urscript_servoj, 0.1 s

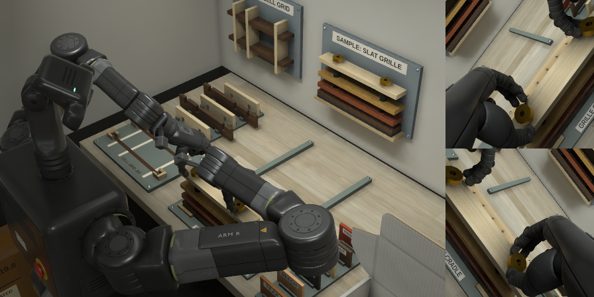R joints 105 44 -100 134 60 -69 74, 379 -78 1002, 0 1 -100, 91 41 1, 20, tips 17 30 124, 25 64 125, 6 66 125, -10 43 56, -22 42 51. L joints 106 45 -100 135 61 -70 75, 379 91 1003, 0 0 -100, -92 38 0, 36, tips 16 -21 124, 24 -72 126, 7 -72 125, -9 -41 66, -21 -39 60. Torso joints 298. Base. Camera -300 -1000 2040, 46 65 -61, 79 -61 -6
servoj([1.8401, 0.7691, -1.7449, 2.3471, 1.0542, -1.2099, 1.2971]) # right
rq_move(201) # right
set_thumb([0.017, 0.030, 0.124]) # right
set_index([0.025, 0.064, 0.125]) # right
set_middle([0.006, 0.066, 0.125]) # right
set_ring([-0.010, 0.043, 0.056]) # right
set_little([-0.022, 0.042, 0.051]) # right
servoj([1.8522, 0.7930, -1.7525, 2.3566, 1.0622, -1.2207, 1.3016]) # left
rq_move(160) # left
set_thumb([0.016, -0.021, 0.124]) # left
set_index([0.024, -0.072, 0.126]) # left
set_middle([0.007, -0.072, 0.125]) # left
set_ring([-0.009, -0.041, 0.066]) # left
set_little([-0.021, -0.039, 0.060]) # left
set_torso([0.298])
set_base([0.000, 0.000, 0.0000])

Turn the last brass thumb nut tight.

servoj([1.8435, 0.7711, -1.7467, 2.3426, 1.0590, -1.2146, 1.2883]) # right
rq_move(241) # right
set_thumb([0.017, 0.044, 0.120]) # right
set_index([0.023, 0.055, 0.123]) # right
set_middle([0.006, 0.058, 0.122]) # right
set_little([-0.021, 0.041, 0.051]) # right
servoj([1.8512, 0.7889, -1.7520, 2.3560, 1.0616, -1.2224, 1.3041]) # left
rq_move(159) # left
set_middle([0.007, -0.071, 0.125]) # left
set_ring([-0.010, -0.040, 0.065]) # left
set_base([0.000, 0.000, -0.0001])
